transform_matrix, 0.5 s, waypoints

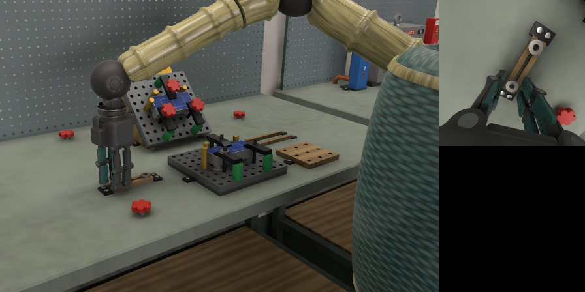R 635 370 30, 0 1 -100, -98 -20 0, 33. Base. Camera -259 804 489, 71 -60 -36, -63 -77 3
matrix: 0.200 -0.980 -0.004 0.635 -0.980 -0.200 0.010 0.370 -0.010 0.002 -1.000 0.030; gripper: 0.033
base: 0.000 0.000 0.000

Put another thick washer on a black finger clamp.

matrix: 0.206 -0.979 -0.004 0.636 -0.978 -0.206 0.017 0.370 -0.017 0.001 -1.000 0.029; gripper: 0.000
